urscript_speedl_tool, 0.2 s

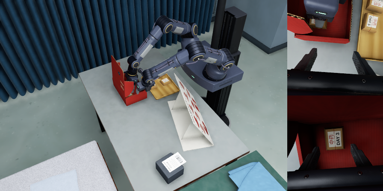R -172 1272 1311, -20 97 -11, -45 1 89, 69. L -70 1212 1224, -20 91 37, 89 1 45, 80. Base. Camera 2132, -4 72 69, 100 6 0

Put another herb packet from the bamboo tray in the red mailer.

speedl(in_tool([-0.229, 0.039, -0.193, 0.00, -0.01, 0.00]), a=5) # right
rq_move(96) # right
speedl(in_tool([0.000, 0.003, -0.002, 0.00, 0.00, 0.00]), a=5) # left
rq_move(70) # left
set_base([0.000, 0.000, 0.00])
